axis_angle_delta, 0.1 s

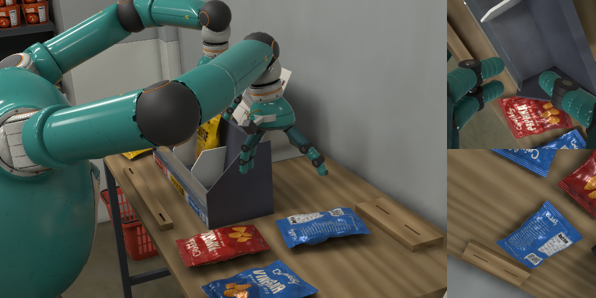R 469 -325 196, 13 -8 -99, -55 82 -14, 126, tips 0 -86 139, 12 85 140, -12 86 140. L 458 8 218, -3 9 -100, 85 -52 -7, 30, tips 0 24 145, 12 -23 147, -12 -23 147. Base. Camera 0 -1310 672, 31 88 -36, 93 -36 -7

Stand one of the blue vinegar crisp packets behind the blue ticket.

right position: 3.7 3.7 -2.5; rotation: 0.21 0.06 -0.98 16.2; thumb: 0.0 0.0 -0.1; index: 0.0 0.0 0.0; middle: 0.0 0.0 0.0
left position: 0.0 0.0 0.0; rotation: -0.88 0.48 0.06 0.1; gripper: 3.0; thumb: 0.0 0.0 0.0; index: 0.0 0.0 -0.1; middle: 0.0 -0.1 0.0
base: 0.0 0.0 0.0
